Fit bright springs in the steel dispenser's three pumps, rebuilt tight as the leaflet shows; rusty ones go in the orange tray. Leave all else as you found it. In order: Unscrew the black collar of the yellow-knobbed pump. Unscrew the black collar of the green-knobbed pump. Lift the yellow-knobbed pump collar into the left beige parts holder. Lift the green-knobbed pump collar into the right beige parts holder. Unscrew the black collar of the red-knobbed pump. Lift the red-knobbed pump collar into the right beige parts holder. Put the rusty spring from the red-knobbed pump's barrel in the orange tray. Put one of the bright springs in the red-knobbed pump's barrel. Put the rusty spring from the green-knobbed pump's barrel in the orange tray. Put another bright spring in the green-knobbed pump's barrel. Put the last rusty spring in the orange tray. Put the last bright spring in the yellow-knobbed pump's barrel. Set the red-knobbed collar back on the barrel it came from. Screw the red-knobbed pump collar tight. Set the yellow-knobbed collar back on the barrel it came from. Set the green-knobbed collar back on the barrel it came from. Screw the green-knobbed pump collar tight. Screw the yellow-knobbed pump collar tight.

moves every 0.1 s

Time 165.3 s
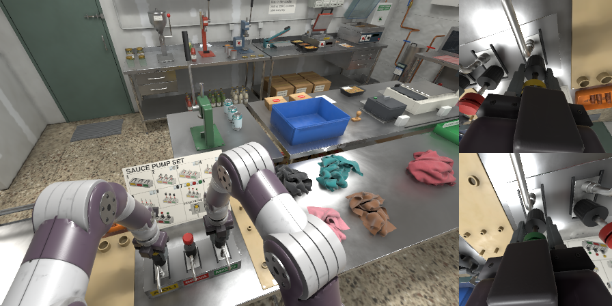C540 R489684349501600500404501472041e506567319 L438686332501600500401501515041e440567298

hold
R501500499500525501500 L501500499500525501500
R501500499501549500500 L501500499500550501500
R501501499501560500490 L501500499500561501500
R501501499501561500500 L500500499501561500500
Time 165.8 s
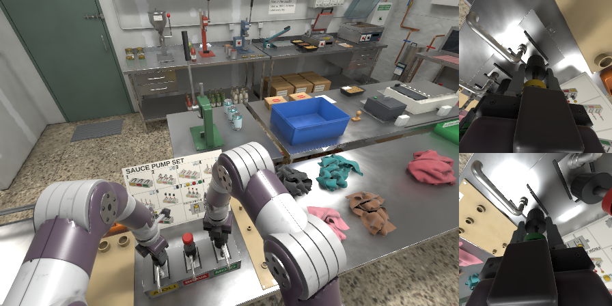C540 R489684349501600500403500526041e506567319 L438686332500600500424500565041e440567298

R501500499501562500500 L500500499501561500500
R500501499501562500500 L500500500501561501500
R500501499501561500500 L500500500501561501500
R501500499501560500500 L500500500501561501500
R501500499501561500500 L500500500502560501500
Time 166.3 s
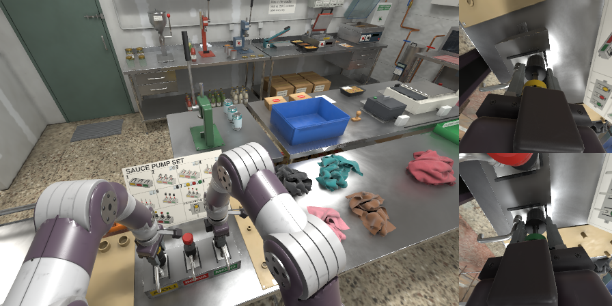C540 R489684349501600500480500598041e506567319 L438686332500600499525501597041e440568298

R501501500501561500500 L500500501502560500500
R501501500501561500500 L500500501501561500500
R501500500501561499500 L500500502501561500500
R501500500501560499500 L501500502501560500500
R501500500501560499500 L501500502501560500500
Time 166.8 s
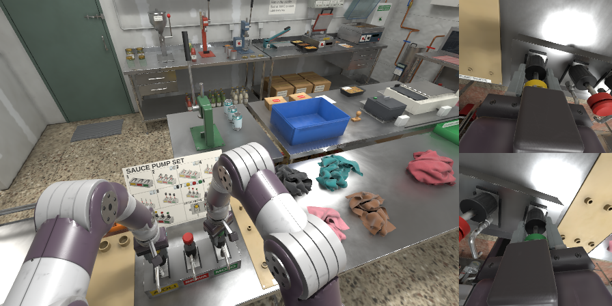C540 R489684349500600500578500562041e507567320 L438686332500600499597500523041e440568299

R501500500501561499500 L501500502501561500500
R501501500501561499500 L502500502501561499500
R502501500501561500500 L502500502501561499500
R502501500500560500500 L503500502501560500500
R502501500500560500500 L503500501501560500500
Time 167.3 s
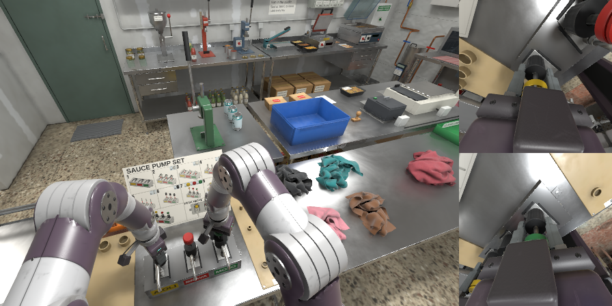C540 R489684349499600501591501458041e507567319 L438686332500600500564500423041e440568299

R502501500500561499500 L503500501501561500500
R502501499500561499500 L503501501500561500500
R502500499500560499500 L502501500500561500500
R502500499500560499500 L502501500501560499500
R502500499500561500500 L503501500501560500500
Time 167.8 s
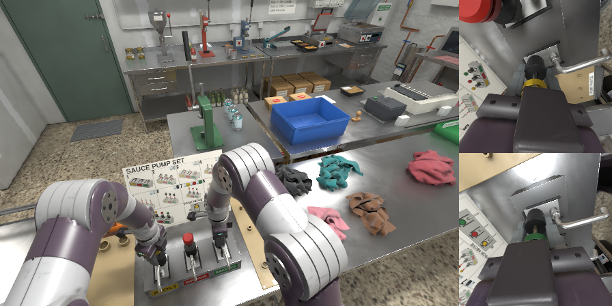C540 R490685349500600501504501400041e507567319 L438686332500600499461499408041e440568299

R502500499500561500500 L503500499501561500500
R502500499500556500510 L503500499501557500510
R501500499500536500507 L502500499501536499506
R501500499500514500500 L502500499501514499500
hold
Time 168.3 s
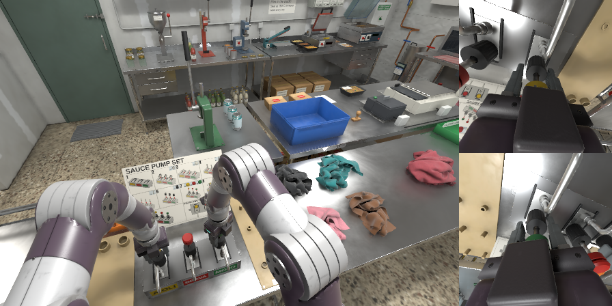C540 R489685348500600500434500425048e506567319 L438687332500600500408500461047e440568298

R500499499500496500500 L500499499500496500500
R500497499500475500500 L500498499500475500500
R500496499500453500500 L500496499500453500500
R500495499500442500500 L501495499500441500500
R500495499500440500500 L501495499500440500500
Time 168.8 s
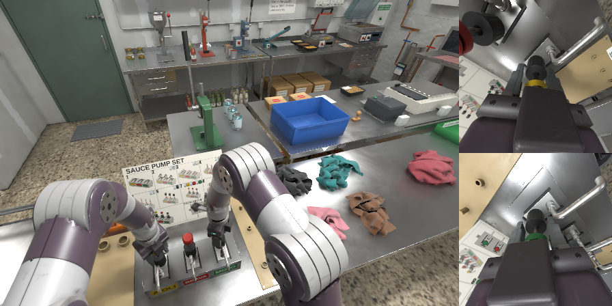C540 R489684348500600500483500401048e507567318 L438686332500600500443500418047e440567298

R500497500500439500500 L500497499500440500500
R500498500499439500500 L500498499500439500500
R500499499499440500500 L500499500500439500500
R501499499500440500500 L501499500500440500500
R501500499500440500500 L501499499500440500500
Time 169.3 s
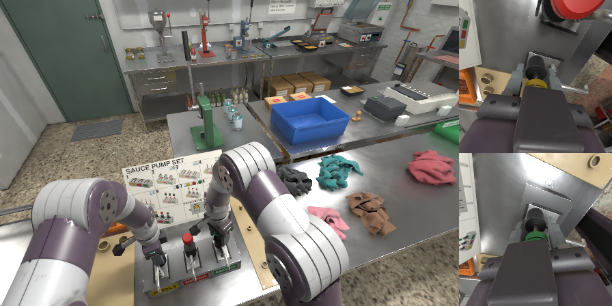C540 R489683348500600501580500440048e507566318 L438685332500600500547500412047e440566298

R501499499499439500500 L500499498500440500500
R500499499499439500500 L500499499500440499500
R500499499500440500500 L500500499500439499500
R500500499500440500500 L500500499500439500500
R500499499499440500500 L500499499500440500500
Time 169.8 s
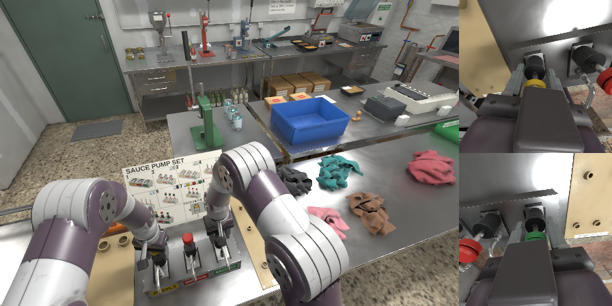C540 R489683348500600501590499545048e507566318 L438685332500600500600500502047e440566298

R501499499499439500500 L501499499500440500500
R501499499500439500500 L501499499500439499500
R501500499500440500500 L501499499500439499500
R500500499500440500500 L500499499500440500500
R500499499499439500500 L500500499500440500500
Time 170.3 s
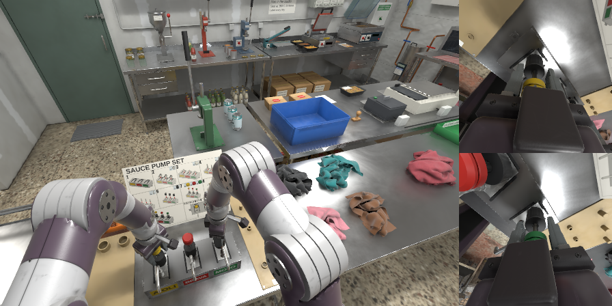C540 R489683348500600501501499600048e507566318 L438685332500600500543500590047e440566298

R500499499499440500500 L500500499500440500500
R500499499500440501500 L500499499500440500500
R500500499500439501500 L501499499500439500500
R501501499500440500500 L501501499501439500500
R501502499500440500500 L500503499501440500500
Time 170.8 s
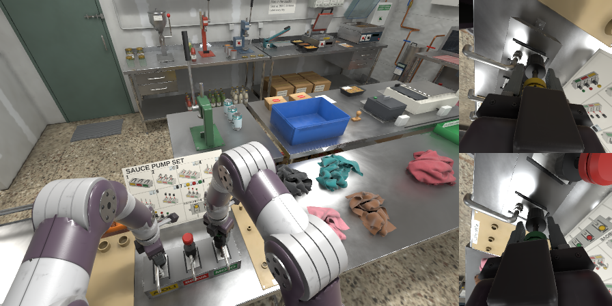C540 R489683348500600500411500546048e507566318 L438685332500600500439500579047e440566298

R500503499500440500500 L500503499500440500500
R500503499500443500485 L500503499500444500486
R500502499500464500500 L501502499500464500500
R501501499500486500500 L501501499500486500500
hold
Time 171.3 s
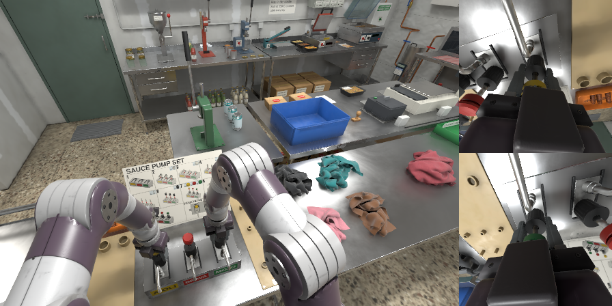C540 R489685349501600501404501471040e506567319 L438686332500600500401500515041e440567299

hold
R501501499500501501490 L501501499500501500490
hold
hold
R501501499500526500500 L501501499500525500500
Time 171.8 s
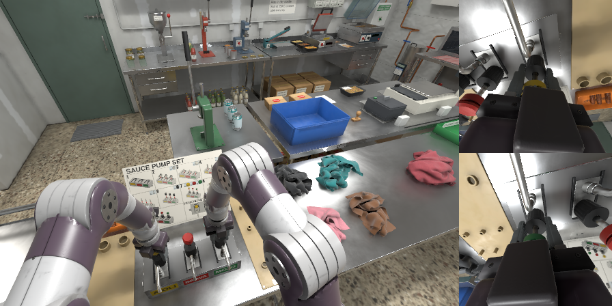C540 R489685349501600501404501471040e506567319 L438686332500600500401500515041e440567299

R501501499500551500500 L501501499500550500500
R501501499500562501500 L501502499500562500500
R501501499501563500500 L501502499500563500500
R501501499501563500500 L500501499500563501500
R501501499501563500500 L500501500501563501500
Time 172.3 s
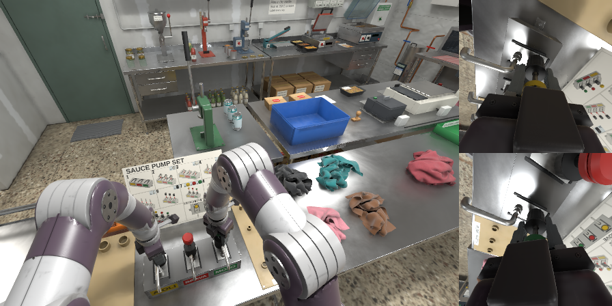C540 R489685349501600500425501566040e506568319 L438686332500600500460500592041e440567299

R501501499501563500500 L500501500501563500500
R501501499501563500500 L500501500501563500500
R501501499501563500500 L500501500501563500500
R501501499501561500500 L500501501501561501500
R501501499501549499500 L500501501501549500500
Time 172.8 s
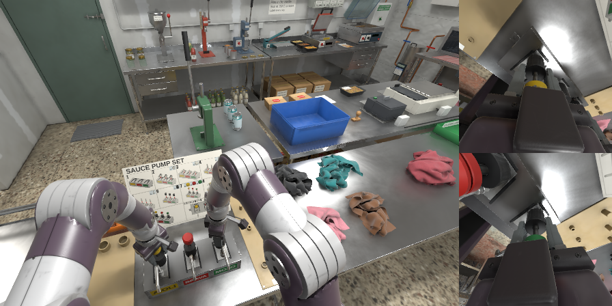C540 R489685349500600499526501597040e506568320 L438686332500600499565500576041e440567299

R501501500501536499500 L500501501501536500500
R501501500501529499500 L501501502501529500500
R502501500501528500500 L501501502501528500500
R502501500501528500500 L501501502501529500500
R502501500501527499500 L501501502501528500500
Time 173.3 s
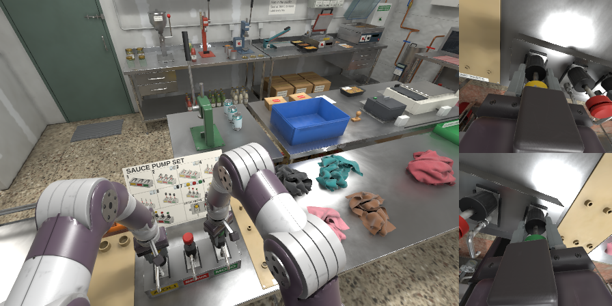C540 R489685349499600499572501569040e507568320 L438686332500600500594500533042e440568299

R501500500500494500500 L501499499500495500490
hold
L502499499
hold
hold
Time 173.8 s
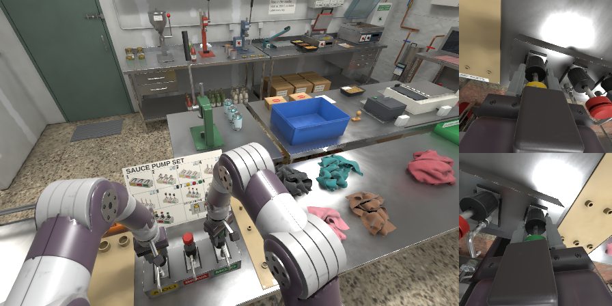C540 R489685349499600499569501573040e507568319 L438686332500600500593500537041e440567299

R503501500501511499500
R504502500501522498500
R503502500501527498500
R503502500501527498500
R503502500501521498500
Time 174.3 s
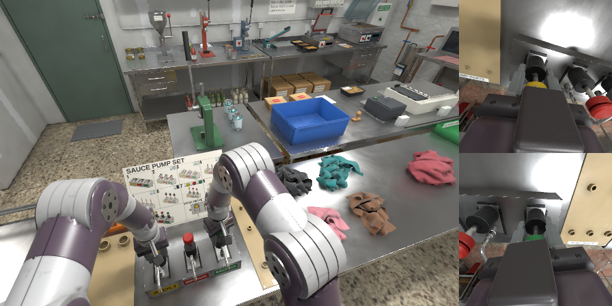C540 R489685349499600500588501547040e507568320 L438687332500600500593500537041e440567299

R503502500501515499500
R501499500500496501500
hold
R501499500
hold
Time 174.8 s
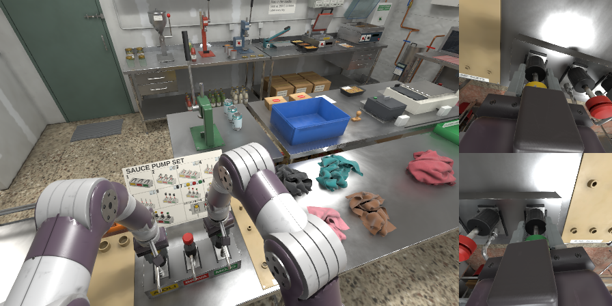C540 R489685349499600500589501546041e507568319 L438686332500600500593500537041e440567299

hold
hold
R502500500500509499500 L502501501500509500500
R503501500500517499500 L503502501500517500500
R502502500500514499500 L503502501501514500500
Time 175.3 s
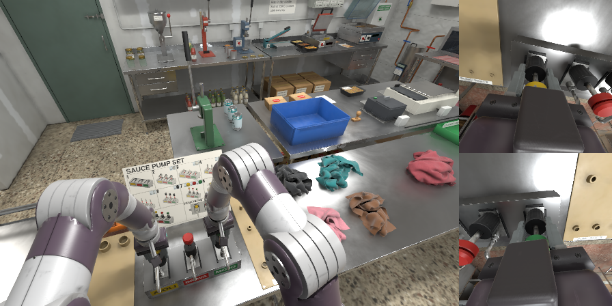C540 R490685349500600500593500537041e507568320 L438687332500600499596500527041e440568299

R502502500500508500510 L503502501501507499510
R502501500500504500505 L503502501500503499505
hold
hold
R501497499 L501497499
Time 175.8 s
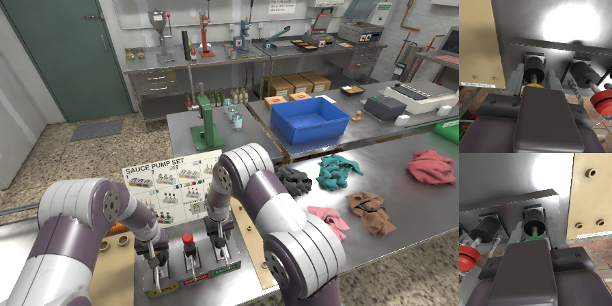C540 R490685349500600500595500531046e507568319 L438687332500600499598500521047e440568299

R501485499 L501485499
R500471500500500500506 L501470499501500500506
R500456499 L501455499
R503448499500500500506 L499447497500500500506
R514451500 L488450491
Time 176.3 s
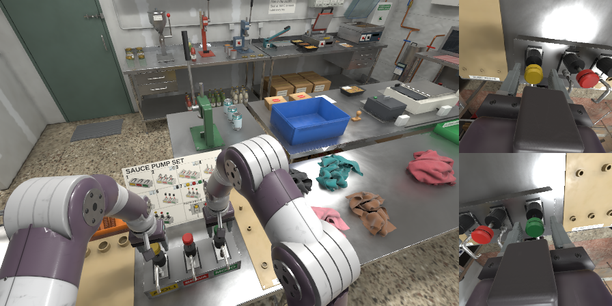C540 R490669349500600500595500531058e511557312 L438671332500600501598499521058e441557290

R528461501 L474460483499499500500
R543476501 L462476477499498500500
R553488501 L455488472499497501500
R557495501500501499500 L452493469499497501500
R558496501500501499500 L451494467499497501500
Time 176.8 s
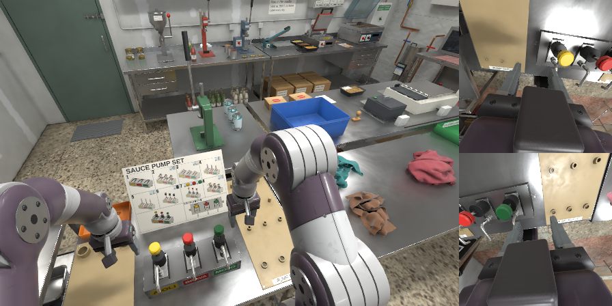C540 R512658350499600500595501530058e525548306 L419659321501600501597499525058e433548277

R558496501 L450494467
R556496500 L452494469499498501500
R547496500 L460495474499498501500
R535497500 L470497480499498501500
R520499500 L483498488
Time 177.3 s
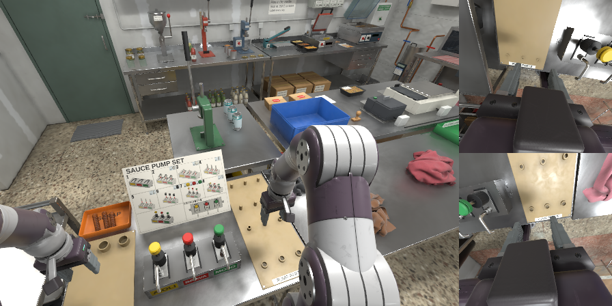C540 R537656350499600500596501530058e536547305 L397656308501600500596499528058e424547270

hold
hold
L500499499500500501500
hold
hold
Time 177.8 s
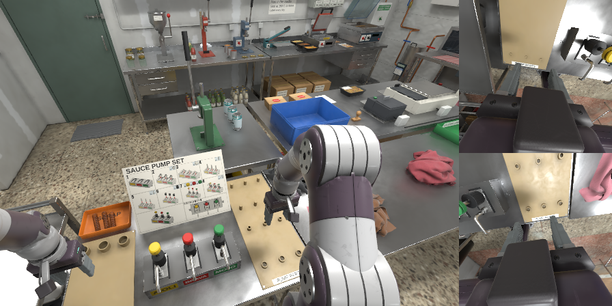C540 R539656350500600500595500530058e537547305 L395656307500600500596500529058e423547270

hold
hold
hold
hold
hold
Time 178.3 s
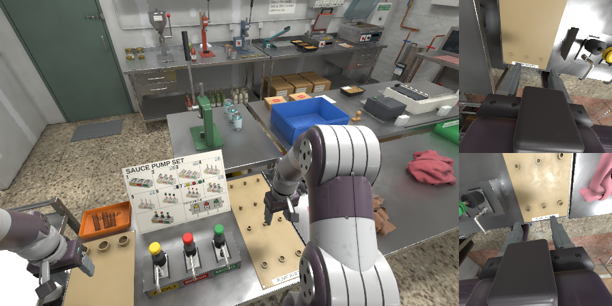C540 R539656350500600500595500530058e537547305 L395656307500600500596500529058e423547270

hold
hold
hold
hold
hold
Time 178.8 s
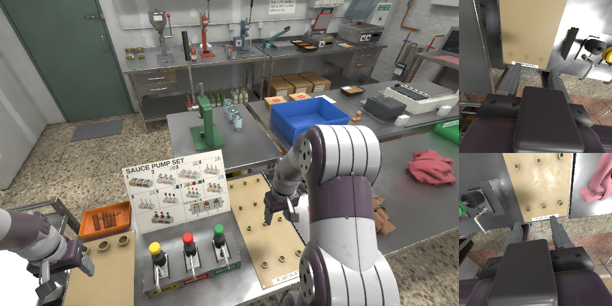C540 R539656350500600500595500530058e537547305 L395656307500600500596500529058e423547270

done
